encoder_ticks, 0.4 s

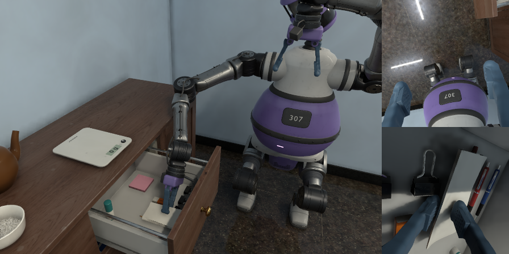R joints 72 45 -93 67 64 -41 -54, 689 -376 32, 56 0 -83, 83 -1 56, 18. L joints 146 -10 -122 53 -24 99 -129, 442 -51 510, 0 0 -100, 0 -100 0, 100. Torso joints 28. Camera 1236 -69 753, -79 -32 -52, -37 93 0
2873,2554,985,2806,2780,1587,1430,18,3706,1939,664,2650,1771,3178,584,100,28

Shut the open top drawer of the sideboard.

2875,2563,984,2819,2777,1583,1435,31,3706,1939,664,2650,1771,3178,584,100,28
